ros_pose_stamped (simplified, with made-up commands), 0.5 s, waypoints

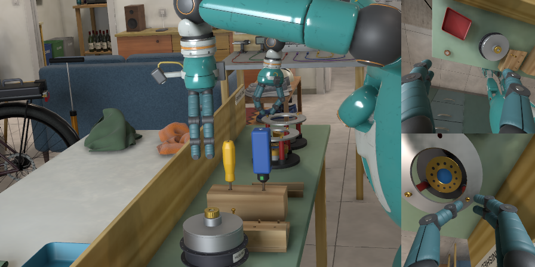R 350 -677 117, 15 2 -99, 95 29 14, 18, tips 0 -18 146, 12 18 147, -12 16 146. L 477 402 330, -1 0 -100, 0 -100 0, 126, tips 0 75 145, 12 -74 147, -12 -74 147. Base. Camera 385 1495 637, 9 -96 -26, -100 -7 -7
right_pose: {position: {x: 0.3505, y: -0.6767, z: 0.1171}, orientation: {x: 0.594, y: 0.801, z: 0.050, w: 0.054}}
right_gripper: {position: 0.0185}
right_thumb: {thumb_x: 0.0000, thumb_y: -0.0185, thumb_z: 0.1459}
right_index: {index_x: 0.0115, index_y: 0.0179, index_z: 0.1469}
right_middle: {middle_x: -0.0115, middle_y: 0.0163, middle_z: 0.1464}
left_pose: {position: {x: 0.4773, y: 0.4017, z: 0.3302}, orientation: {x: -1.000, y: -0.001, z: 0.003, w: 0.001}}
left_gripper: {position: 0.1261}
left_thumb: {thumb_x: 0.0000, thumb_y: 0.0751, thumb_z: 0.1454}
left_index: {index_x: 0.0115, index_y: -0.0740, index_z: 0.1466}
left_middle: {middle_x: -0.0115, middle_y: -0.0740, middle_z: 0.1466}
base: {forward: 0.0000, left: 0.0000, turn_left: 0.000}

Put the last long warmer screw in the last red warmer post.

right_pose: {position: {x: 0.3535, y: -0.6648, z: 0.1301}, orientation: {x: 0.594, y: 0.801, z: 0.050, w: 0.054}}
right_gripper: {position: 0.0205}
right_thumb: {thumb_x: 0.0000, thumb_y: -0.0194, thumb_z: 0.1459}
right_index: {index_x: 0.0115, index_y: 0.0185, index_z: 0.1462}
right_middle: {middle_x: -0.0115, middle_y: 0.0178, middle_z: 0.1462}
left_pose: {position: {x: 0.4772, y: 0.4010, z: 0.3308}, orientation: {x: -1.000, y: 0.000, z: -0.004, w: -0.001}}
base: {forward: -0.0001, left: 0.0004, turn_left: 0.000}
